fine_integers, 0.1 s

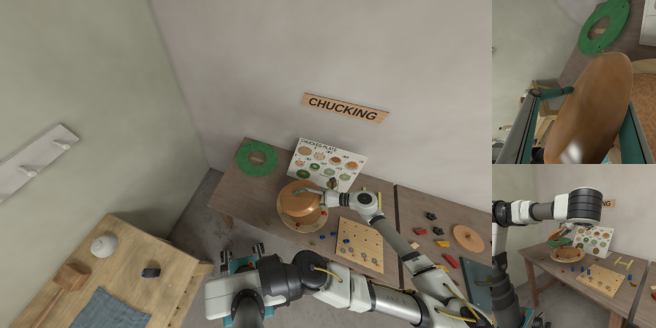R 354 -323 212, 47 70 -53, -30 -44 -85, 14, tips 0 -5 199, 14 10 196, -14 10 196. Base. Head -10 58. Camera 85 -24 1006, 52 -9 -85, -17 -98 -1
35425,-32346,21167,-20582,6330,-3479,1361,0,-545,19931,1407,1012,19603,-1360,992,19604,0,0,0,-1744,10116

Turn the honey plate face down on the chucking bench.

38886,-25565,20900,-20629,6195,-3394,2716,0,2157,18699,1790,-505,19410,-1796,-462,19430,3,10,-2,-1734,10118
